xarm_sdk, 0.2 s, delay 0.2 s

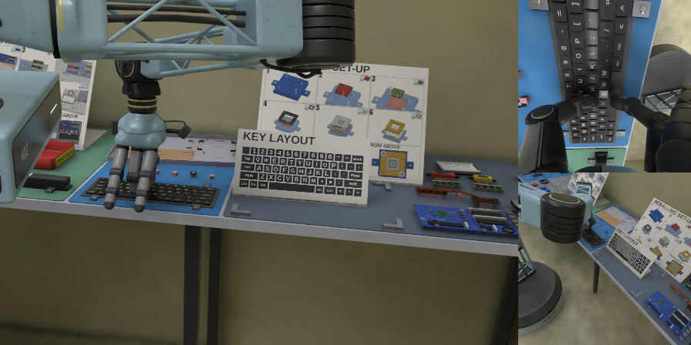R 299 437 13, 0 -5 -100, -27 -96 5, 16, tips 0 -21 158, 30 125 157, 0 19 161, -30 125 156. Camera 330 -729 501, 18 92 -35, 98 -17 6
arm.set_servo_cartesian([299.3, 437.0, 13.4, 177.3, -0.5, -15.4])
arm.set_gripper_position(91)
arm.move_thumb(0.0, -21.0, 157.5)
arm.move_index(30.3, 125.0, 156.7)
arm.move_middle(0.0, 18.5, 160.5)
arm.move_ring(-30.3, 125.4, 156.4)

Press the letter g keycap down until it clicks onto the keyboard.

arm.set_servo_cartesian([298.7, 436.5, 4.9, 177.2, -0.3, -15.4])
arm.set_gripper_position(89)
arm.move_thumb(0.0, -20.6, 157.8)
arm.move_index(30.3, 124.8, 157.0)
arm.move_middle(0.0, 19.0, 160.5)
